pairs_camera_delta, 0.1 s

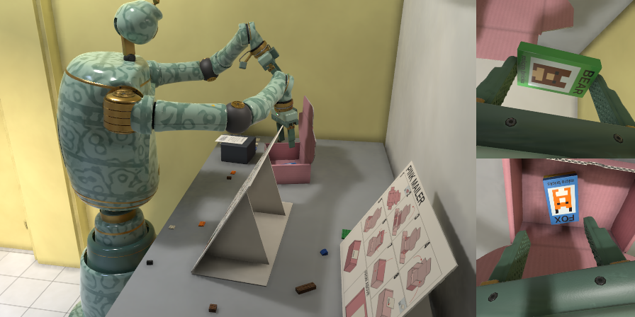R 172 -63 1555, 14 89 44, -39 -36 85, 64. L 163 -299 1636, 62 71 34, 4 -45 89, 84. Base. Camera 1495, -1 -92 -39

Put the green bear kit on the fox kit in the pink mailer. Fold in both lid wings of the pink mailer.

R: position x=-9 y=-35 z=-43 rotation rx=+0.1 ry=-6.8 rz=-3.1 grip=-1 | L: position x=-1 y=+10 z=-3 rotation rx=-0.2 ry=-0.4 rz=+1.0 grip=-2 | base forward=+0 left=+0 turn_left=+0.0
